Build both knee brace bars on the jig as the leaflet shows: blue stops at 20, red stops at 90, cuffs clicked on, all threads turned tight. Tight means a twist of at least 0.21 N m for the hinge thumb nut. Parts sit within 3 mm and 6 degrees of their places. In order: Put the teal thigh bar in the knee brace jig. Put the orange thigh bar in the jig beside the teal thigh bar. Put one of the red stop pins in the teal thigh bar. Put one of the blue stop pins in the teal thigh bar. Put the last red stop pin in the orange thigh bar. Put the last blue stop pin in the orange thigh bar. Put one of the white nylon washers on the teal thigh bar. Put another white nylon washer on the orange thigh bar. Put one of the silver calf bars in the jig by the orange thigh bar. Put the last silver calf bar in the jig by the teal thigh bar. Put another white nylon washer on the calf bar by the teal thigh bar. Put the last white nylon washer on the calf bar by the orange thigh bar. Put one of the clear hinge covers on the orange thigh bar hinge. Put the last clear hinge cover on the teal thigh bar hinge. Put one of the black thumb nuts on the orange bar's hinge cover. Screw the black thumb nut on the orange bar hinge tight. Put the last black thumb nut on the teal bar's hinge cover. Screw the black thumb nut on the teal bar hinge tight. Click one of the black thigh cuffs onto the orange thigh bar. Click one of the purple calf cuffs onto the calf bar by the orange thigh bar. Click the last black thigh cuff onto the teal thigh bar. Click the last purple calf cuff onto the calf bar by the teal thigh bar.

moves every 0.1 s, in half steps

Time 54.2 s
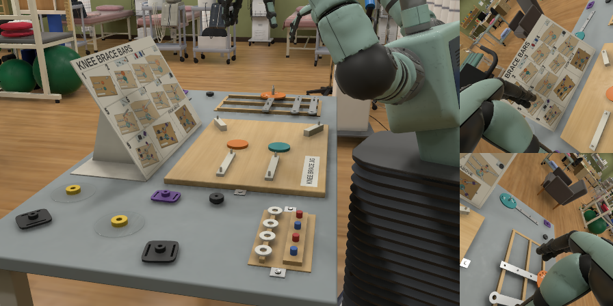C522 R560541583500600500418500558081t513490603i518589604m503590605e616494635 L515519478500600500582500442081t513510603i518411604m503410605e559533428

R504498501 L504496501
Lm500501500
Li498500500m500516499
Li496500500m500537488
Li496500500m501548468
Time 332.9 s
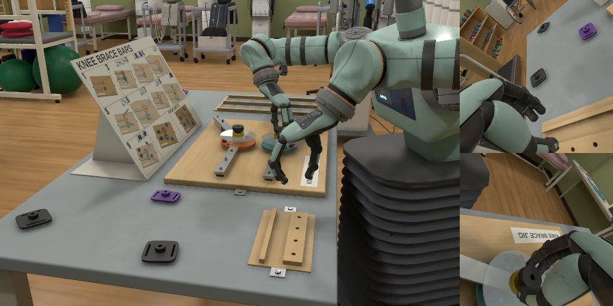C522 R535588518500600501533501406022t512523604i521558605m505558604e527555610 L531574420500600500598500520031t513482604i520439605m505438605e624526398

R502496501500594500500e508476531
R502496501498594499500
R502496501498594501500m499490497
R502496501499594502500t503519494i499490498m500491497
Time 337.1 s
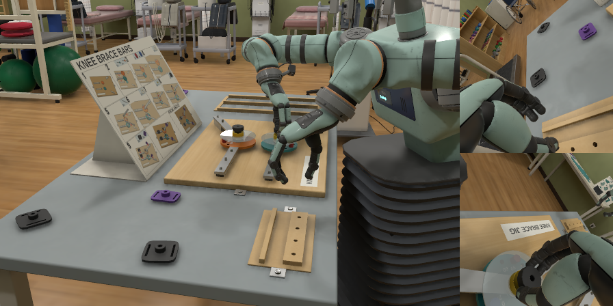C522 R535588518500600501514501401023t513522604i520557605m505558605e528553612 L531574420500600500598500520031t513482604i520439605m505438605e624526398

R502498501500592500500t502519494
R502496501500592500500t502516495i499493498m500492497
R501496502499594502500t502514496i499494498m500494498
R502498501499594502500t502512497i499495498m500495498
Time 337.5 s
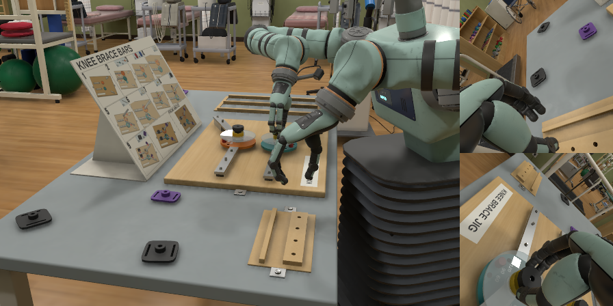C522 R535588518500600500446501416023t512522604i520557605m506558605e527545611 L531574420501600500598499520031t513482604i520439605m505438605e624526398

R502496501500594500500t502510498i499496499m500495499
R502496501500594500500
R502496501502592501500t501509498m499495499
R501496502501574502500t500503499i500499499m500498499
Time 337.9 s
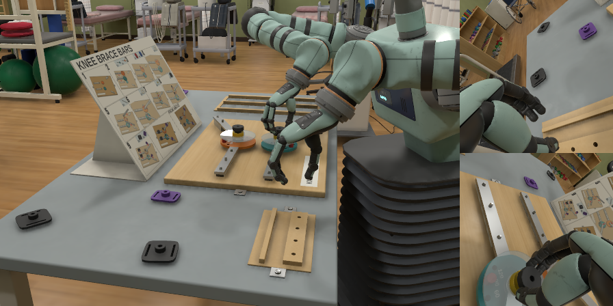C522 R535588518501600499405501470024t512521604i520557605m505558605e525531594 L531574419501600500598499520031t513482604i520439605m505438605e624526398

R501496502501550502500t500500499i500501500m500501500
R501496502502508501500t500499500m500502500
R501496502502468501500t501499500i500502500m500502500e491542535
R501498504502436501500t501498500i500503500m500503500
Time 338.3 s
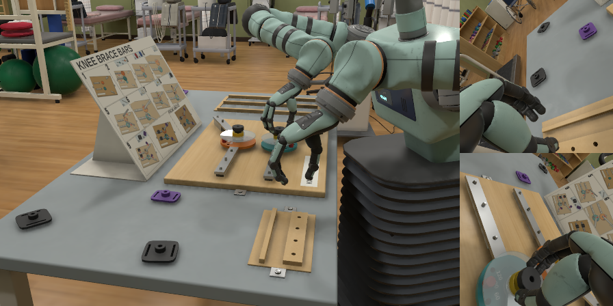C522 R535588518500600500406500465028t512519604i520559605m506560605e525529591 L531574420500600500598500520031t513482604i520439605m505438605e624526398

R501498504500416500500t500498500i500503500
R501498502500408500500t500497500m500501500
R501498502500406500500
R501498502498406499500
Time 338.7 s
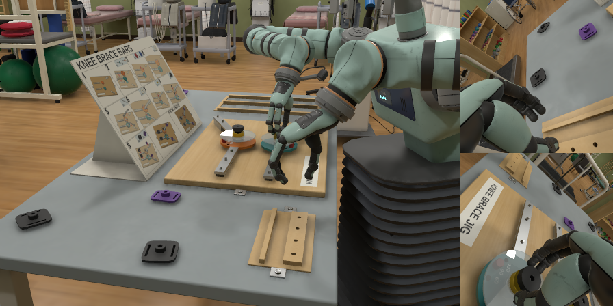C522 R535588518500600502451501413033t512517604i520562605m506562605e526544608 L531574420500600500598500520031t513482604i520439605m505438605e624526398

R499498502498404499500
R499498502498404499500
R500496500499406498500
R500496500499406498500e492538475
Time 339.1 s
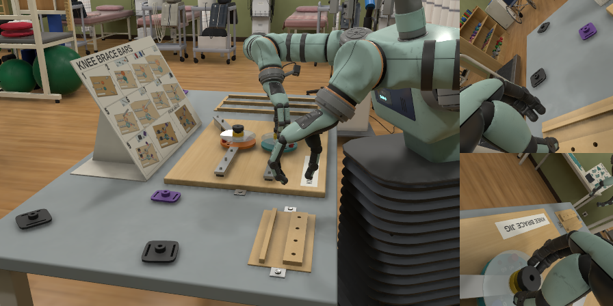C522 R535588518499600501522501402033t512516604i520562605m506562605e528551613 L531574420500600500598500520031t513482604i520439605m505438605e624526398

R502498501499408498500
R502498501499406498500
R502496501500408500500t500503500i500498500m500497500
R504496501500426500500t500505500i500496500m500495500
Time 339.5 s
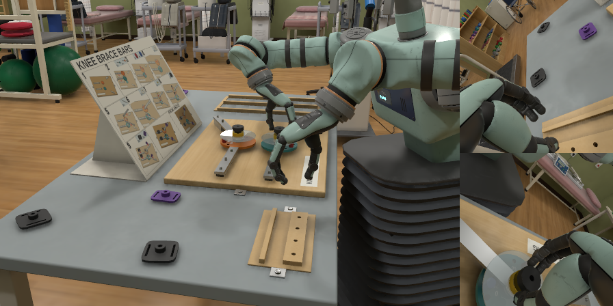C522 R535588518500600500579500439031t512517604i520561605m506560605e525556603 L531574420501600500598500520031t513482604i520439605m505438605e624526398

R504498501500452500500m500495500
R502498501500492500500t500504500i500496500
R501496502502532501500t501508499m500497499
R501496504502564501500t501516496i499494499m499493497
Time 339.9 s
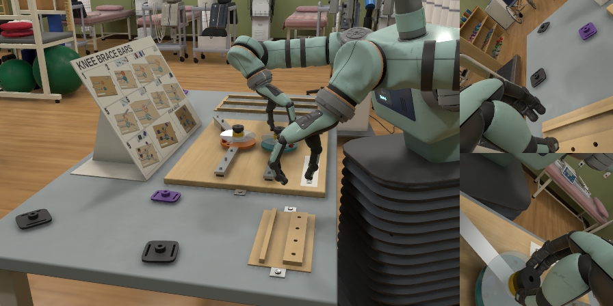C522 R535588518500600500576500435025t512521604i520558605m506558606e525556601 L531574420500600500598500520031t513482604i520439605m505438605e624526398

R501498502500586500500t503523492i498491497m499490495
R501498502500592500500t503519494m499490496
R501496502500594500500t502519494i499490497m500489496
R502496501498594501500t502518495m500489497e512474532
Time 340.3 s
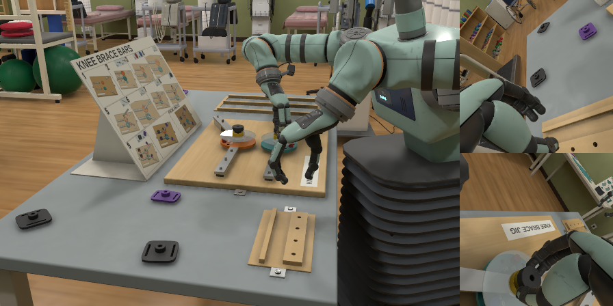C522 R535588518500600501515501401022t513522604i520558605m505557605e528552612 L531574420500600500598500520031t513482604i520439605m505438605e624526398

R504496501498594501500i499490498m500490497
R504496501500594500500t501517495i499491498m500491497
R502498501500594500500t501514496i499493499m500492498
R502496501500594500500t501512497i499495499m500494498
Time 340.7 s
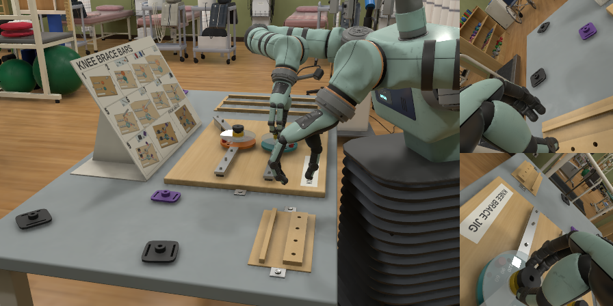C522 R535588518501600501446501416023t512522604i521557605m505557605e527544611 L531574420500600500598500520031t513482604i520439605m505438605e624526398

R502496501499594502500t501510497m500495498
R502498501499594502500t501508498i499496499m500495498
R502496501501590502500t501507499i499497499m500496499
R501496502501574502500t502508498i499496499m500495499
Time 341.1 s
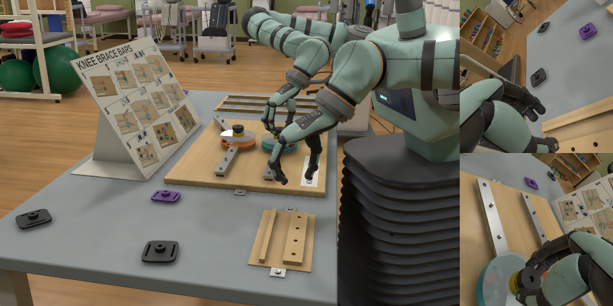C522 R535588518501600500405500469024t512521604i520557605m505557605e525531594 L531574419501600500598499520031t513482604i520439605m505438605e624526398

R501496502501554502500t502511498i499495499
R501496502502528501500t502512497m500494498
R501496502502508501500
Rt502511498
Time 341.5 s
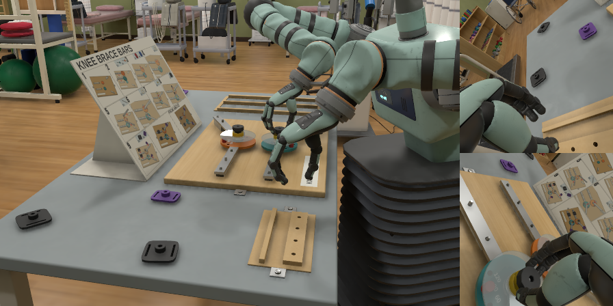C522 R535588518500600500401500487023t512521604i520557605m505557605e526523586 L531574420500600500598499520031t513482604i520439605m505438605e624526398

hold
R501496502t502510498i499496499m500495498
Rt501506499i499497499m500497499
Rt500502500i500499500m500499500
R501498502500496500500t500499500i500501500m500501500
R501498502500478500500t500499500i500501500m500501500
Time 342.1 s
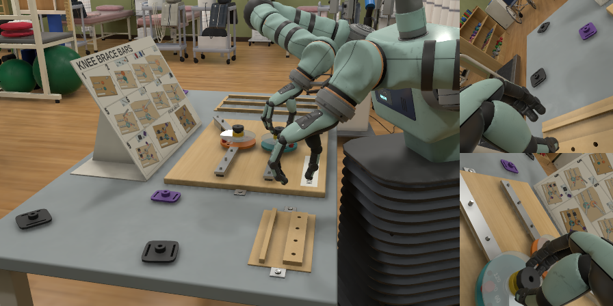C522 R535588518500600501401500485025t512520605i520558605m505557606e526524586 L531574419500600500598500520031t513482604i520439605m505438605e624526398

R501498502498454499500t500498500i500502500m500502500
R501498502498430499500t500498500i500503500m500503500e491582580
R503498503500414500500t500496500i500503500m500504500
R501498502500408500500t500497500
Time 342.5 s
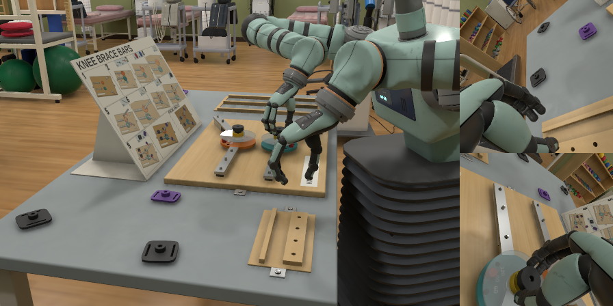C522 R535588518500600501420501440031t512518605i520561605m505560606e525538601 L531574420501600500598499520031t513482604i520439605m505438605e624526398

R501496502498406499500t500499500
R501496502498406499500i500501500
R499498502498406499500
R500498500498406499500
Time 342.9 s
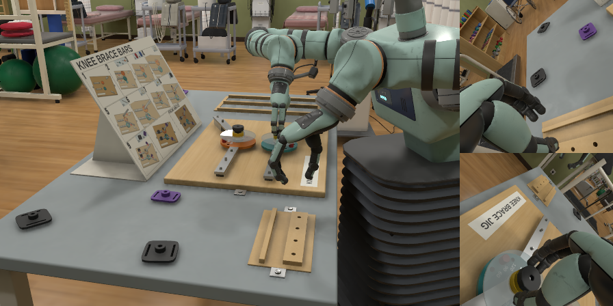C522 R535588518499600501480501402033t512516605i520562605m505562606e528548614 L531574420500600500598500520031t513482604i520439605m505438605e624526398

R502498501499406498500e498540493
R502498501499406498500
R502496501499406498500
R502496501500406500500
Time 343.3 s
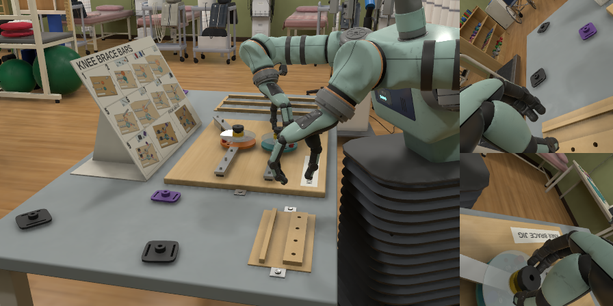C522 R535588518500600500550500413033t512516605i520562605m505562606e527555609 L531574420500600500598500520031t513482604i520439605m505438605e624526398

R502496501500412500500t501505500i500496500m500495500
R502496501500430500500t501506500i500495500m500494500
R504498501500458500500i500495500
R504498501500500500500t500505499i500498500m500497499
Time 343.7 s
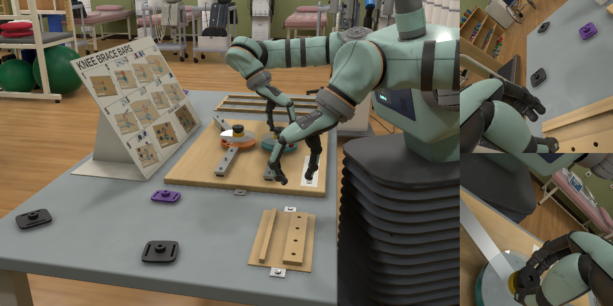C522 R535588518500600499586499450026t513520605i520558605m505558606e524556598 L531574419500600500598500520031t513482604i520439605m505438605e624526398

R501498502502540501500t500514496i499495498m500495497
R501498504502570501500t501520494i499492498m500492497
R501498502500588500500t502517495i499493498m500492497
R501496502500592500500t503517495i499492498m500491497
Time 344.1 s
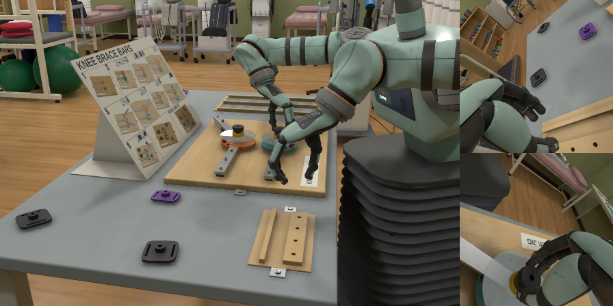C522 R535588518500600501553501415023t512522604i521557605m505558605e526554608 L531574420500600500598500520031t513482604i520439605m505438605e624526398

R501496502500594500500t503516495
R502496501498594499500i498493498e511472528
R504496501498594501500t502515496m500492498
R504496501499592502500t502515496
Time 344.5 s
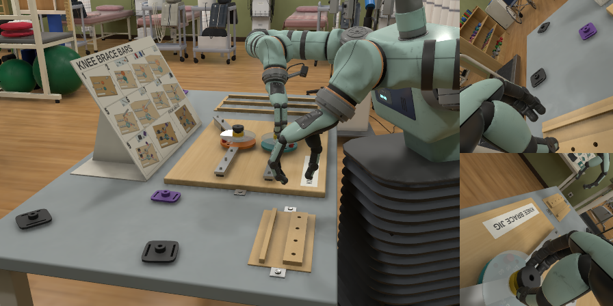C522 R535588518500600501484501401023t512522604i520557605m506558605e528547614 L531574420500600500598500520031t513482604i520439605m505438605e624525398

R502496501500592500500i499494499
R502496501500594500500t503514496
R502496501499594502500t503513497m499493498
R502496501501594502500t503512497i499495499
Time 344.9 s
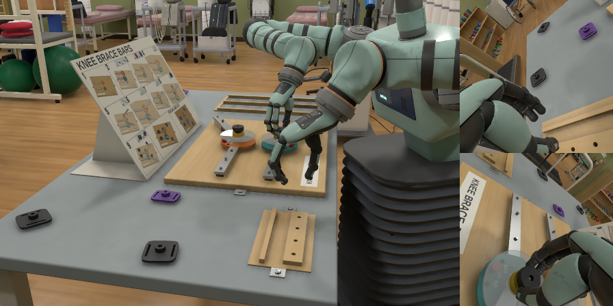C522 R535588518501600500429501429023t512522604i520557605m506558606e525538603 L531574420501600500598499520031t513482604i520439605m505438605e624526398

R502496501502588501500t501508498i499497499m500496498
R499496502501570502500t500502500i500499500m501499500
R499496502501542502500t500499500i500501500m501501500
R501496502502500501500t500499500i500502500m500502500
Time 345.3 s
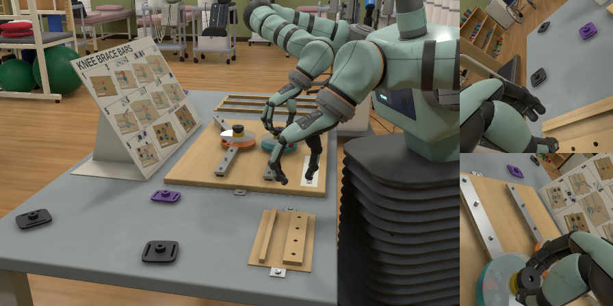C522 R535588518500600499402500482025t511520605i520558605m506558606e526524587 L531574419500600500598500520031t513482604i520439605m505438605e624526398

R501496502502462501500t501499500i500503500m500502500
R501496502500432500500t500498500i500503500m500503500
R503498503500412500500t500497500m500503500
R501498504500406500500e509584591
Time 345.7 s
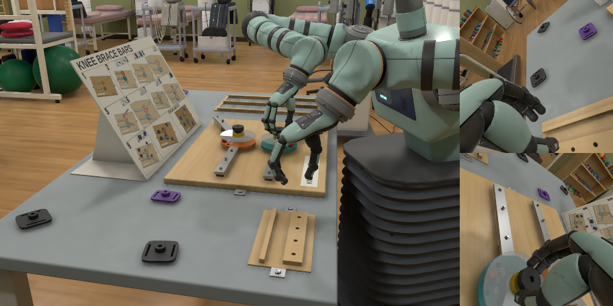C522 R535588518501600501420501440031t512518605i520561605m506561606e525536601 L531574420500600500598500520031t513482604i520439605m505438605e624526398

R501498504500406500500i500501500
R499498502498404499500
R500498500498404499500t501500500
R499498502498406499500
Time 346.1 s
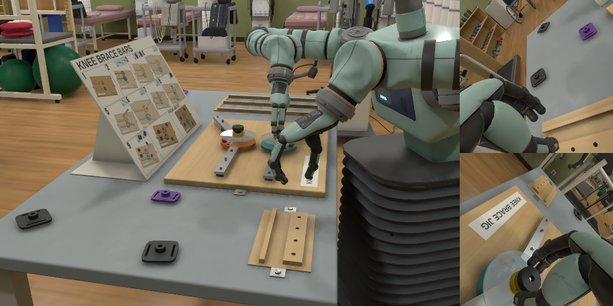C522 R535588518500600502480501402033t512517605i520562605m506563606e528547613 L531574420500600500598500520031t513482604i520439605m505438605e624526398

R501498502498406499500
R502496501498406499500
R500496500499406498500
R502498501499406498500
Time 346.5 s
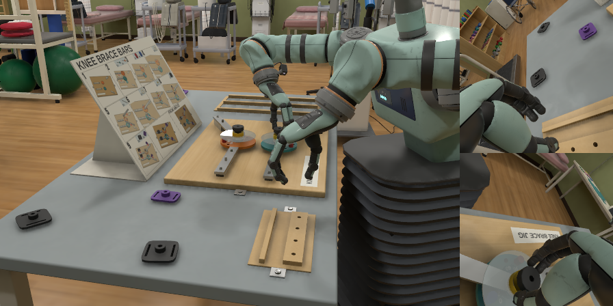C522 R535588518500600500550500414033t513517605i520562605m506563606e527553609 L531574420500600500598500520031t513482604i520439605m505438605e624526398

R504498501500412500500t500504500i500496500m500495500
R504496501500430500500t500505500i500495500m500494500
R502496501500458500500t500505500i500495500
R501498502502500501500t500504499i500499500m500499499
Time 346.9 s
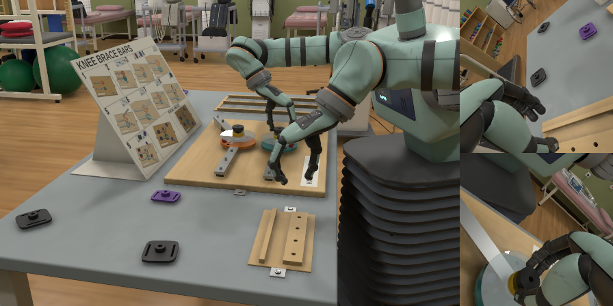C522 R535588518500600499586499450026t513520605i520558605m506558606e524555599 L531574419500600500598500520031t513482604i520439605m505438605e624526398

R501498502502540501500t501512497i499496499m500496498
R501498502500570500500t502520494i499492498m499492497
R501496502500586500500t502516495i499493498m499493497
R501496502500594500500t502514496e517486552
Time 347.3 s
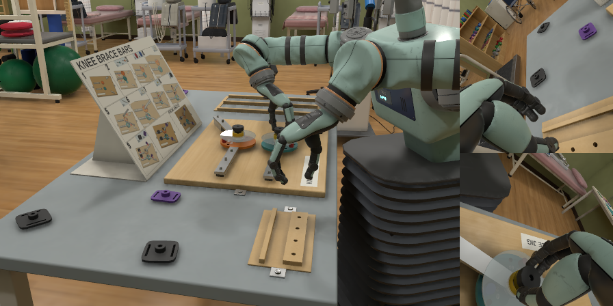C522 R535588518500600500554500416023t513522604i520558605m505558605e526553608 L531574420500600500598500520031t513482604i520439605m505438605e624526398

R501496502500594500500t502515495i498492497m500493497
R504496501500594500500t502517494i498491497m500492497
R504496501499594502500t502519494i499490497m500491497
R502496501499594502500t503521493i499489497m500490497e494472490
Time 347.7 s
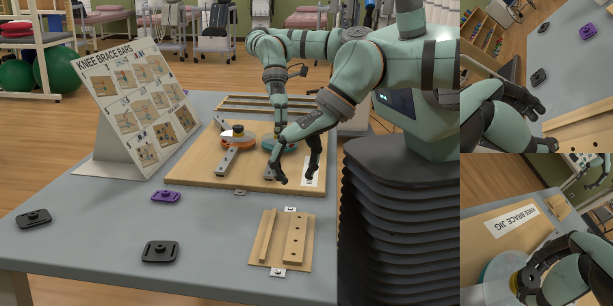C522 R535588518500600501485501401023t512522604i520558605m505557604e528546614 L531574420500600500598499520031t513482604i520439605m505438605e624525398

R502496501498594499500
R502496501500594500500
R502496501501594502500t503520494i498490498
R502496501501594502500t503519494m499492497
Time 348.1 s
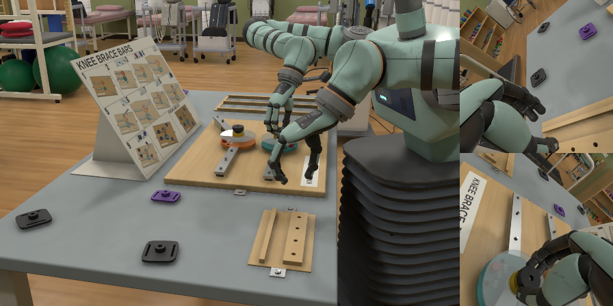C522 R535588518501600500423501436023t512522604i520557605m506557605e525537603 L531574420500600500598500520031t513482604i520439605m505438605e624526398

R502494501499588502500t503518495i499491498
R501494502501570502500t503516496i499492498m500493498
R499496502501548502500t503514496i499493498m500494498
R501496502501524502500t502513497i499494499m500495499
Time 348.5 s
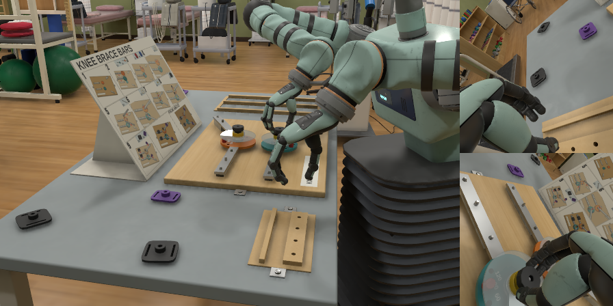C522 R535588518501600500402501480023t512522604i520557605m505557605e526524587 L531574419501600500598499520031t513482604i520439605m505438605e624526398

Rt502512497
Rt502509498i499496499m500497499
Rt502507499
Rt501505499i500497499m500498499
R502496501500502500500t500502500i500499500m500499500
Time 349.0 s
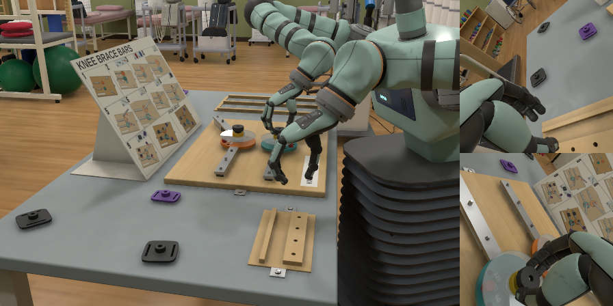C522 R535588518500600500401500487024t513521604i520558605m505557605e527522585 L531574420500600500598500520031t513482604i520439605m505438605e624526398

R502496501500496500500t500500499i500501500m500501500
R501496502500476500500t500499500i500502500m500501500
R501496502500454500500t500499500i500502500m500502500
R501498502501430498500t500498500i500503500m500503500
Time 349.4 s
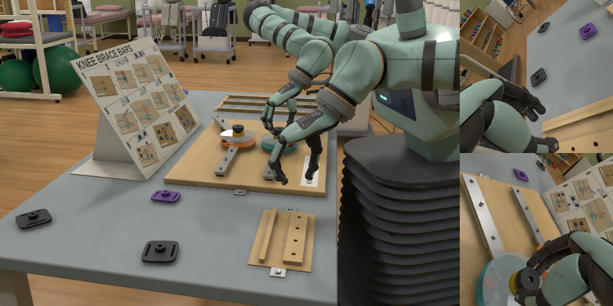C522 R535587518500600501405500469028t512519604i520560605m505559605e525527591 L531574419500600500598500520031t513482604i520439605m505438605e624526398

R503500503499414498500t500497500m500503500
R501498504498408499500
R501498502498406501500
R501498502498406499500
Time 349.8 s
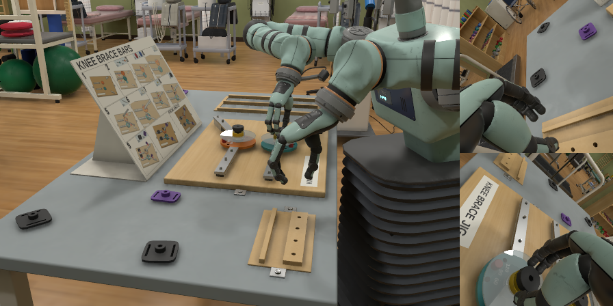C522 R535588518500600501447501415033t512517604i520562605m505562605e527542609 L531574420500600500598500520031t513482604i520439605m505438605e624526398

R501498502498406499500e512544539
R500498500498406499500
R500498500499406498500
R502496501499408498500
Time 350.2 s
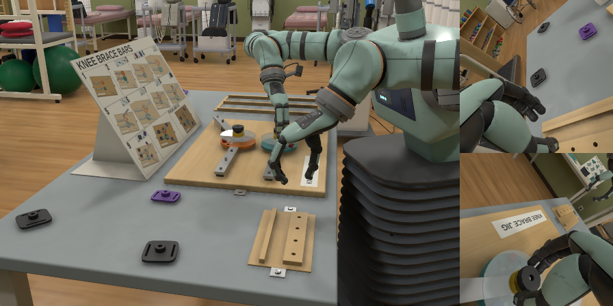C522 R535588518499600501516501401033t512516604i520562605m505562605e528550613 L531574420500600500598500520031t513482604i520439605m505438605e624526398

R502496501499408498500
R502496501501406498500
R504498501500412500500t500505500i500496500m500496500
R504498501500430500500t500506500i500495500m500495500
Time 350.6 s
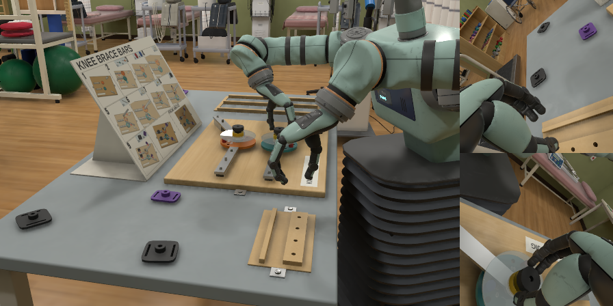C522 R535588518500600500576500435032t512517604i520562605m505561605e525554603 L531574420500600500598500520031t513482604i520439605m505438605e624526398

R502498501500458500500i500495500m500495500
R502498501500500500500t501504499i500498499m500498499
R503498503502540501500t501513497i499495499m500495498
R501498502502570501500t501521493i499491497m500491496
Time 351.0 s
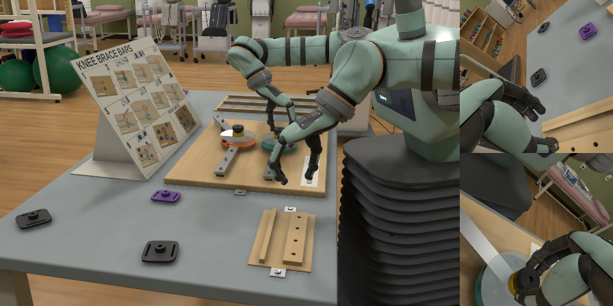C522 R535588518500600500578500438025t513521604i520558605m505558605e525554602 L531574420500600500598500520031t513482604i520439605m505438605e624526398

R501496502500586500500t502522493i499490497m500490496
R501496502500592500500t502522493i499489497m500489496
R501496502500594500500t503521493e515478543
R502496501498594501500t503520494i498491498
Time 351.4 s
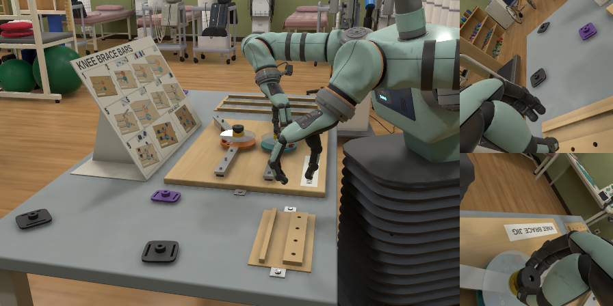C522 R535588518500600501520501402022t511522604i521557605m506558605e528550613 L531574420500600500598500520031t513482604i520439605m505438605e624526398

R504496501498594501500t504518495i498492498m499491497
R504496501500592500500t503516496i498493499m499493498
R502496501500592500500t503513496i499494498m499494498
R502496501500594500500t503511497i499495499m500495499
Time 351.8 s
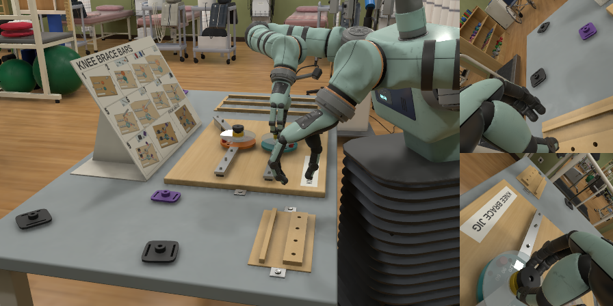C522 R535588518501600501459501409023t512522604i520557605m505558605e527541611 L531574420501600500598499520031t513482604i520439605m505438605e624526398

R502496501500594500500t502509498i499496499
R502496501501594502500
R501496502501588502500t501507499i499497499m500496499
R499496502501570502500t500502500i500499500m500499500
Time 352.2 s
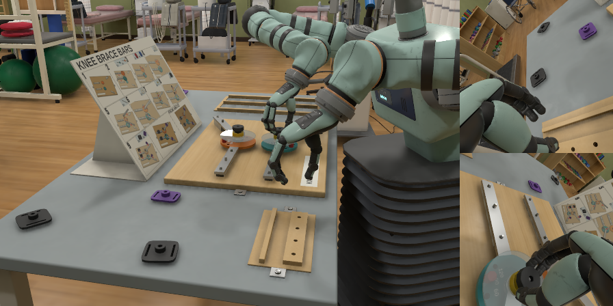C522 R535588518501600499406501465024t512521604i520557605m505558605e525528593 L531574419501600500598499520031t513482604i520439605m505438605e624526398

R499496502504542501500t500500499i500501500m500501500
R501496502504500501500t500499500i500502500m500502500
R501496502502462501500t501499500i500502500m500502500
R501498504500430500500t501498500i500503500m500503500
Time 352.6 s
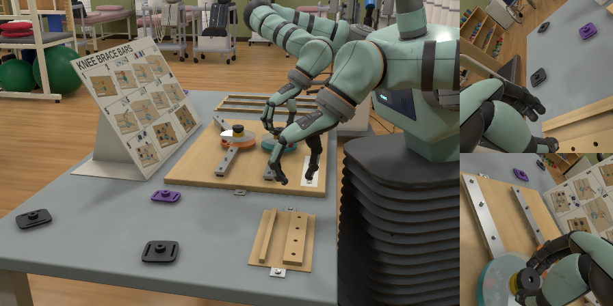C522 R535588518500600500405501469028t512519604i520559605m505560605e526526591 L531574419500600500598500520031t513482604i520439605m505438605e624526398

R503498505500412500500t500498500
R501498504498408499500
R501498502498406499500t500498500
R502498501498404499500e516554558
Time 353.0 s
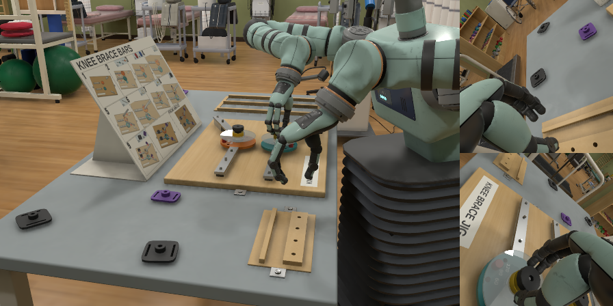C522 R535588518500600501446501416032t512517604i520561605m505562606e527541610 L531574420500600500598500520031t513482604i520439605m505438605e624526398

R502498501498404499500i500501500
R499498502498406499500
R499498502498406499500
R500496500498406499500
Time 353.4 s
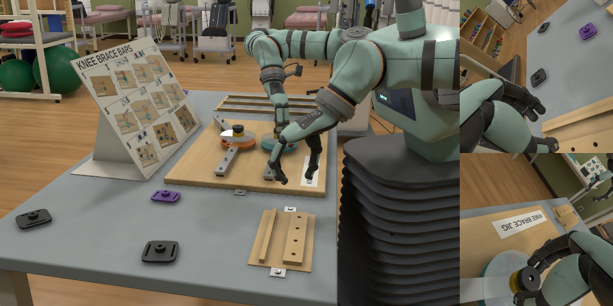C522 R535588518500600501516501401033t512517604i520562605m505562606e528549614 L531574420500600500598500520031t513482604i520439605m505438605e624526398

R502496501499406498500
R504498501501406498500
R502496501500412500500t500504500i500496500m500495500
R502496501500430500500t500505500i500495500m500494500
